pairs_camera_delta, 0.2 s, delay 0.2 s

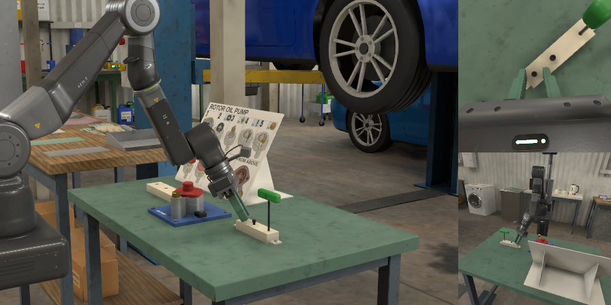R 38 161 1607, 48 87 12, -9 19 -98, 26. Base. Camera 1298, -1 -98 -19

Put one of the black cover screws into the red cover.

rotation rx=+0.1 ry=+0.0 rz=+0.0 grip=-26 | base forward=+0 left=+0 turn_left=+0.0
